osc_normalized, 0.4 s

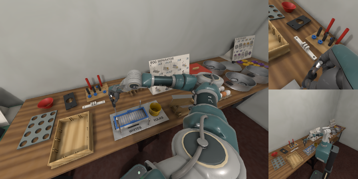R 473 -139 183, -5 30 -95, 97 25 3, 4, tips 15 35 124, 15 63 125, 7 45 62, -10 43 56, -22 42 51. Base. Head -35 45. Camera 119 -51 625, 58 -40 -71, -57 -82 0

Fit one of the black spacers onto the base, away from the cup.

[0.000, -0.003, -0.381, -0.003, -0.003, -0.005, 1.00, 0.000, 0.000, 0.000, 0.000, 0.000, 0.000, 0.000, 0.000, 0.000, 0.000, 0.000, 0.000, 0.000, 0.000, 0.000, 0.000, 0.000, 0.000, 0.000, 0.000]
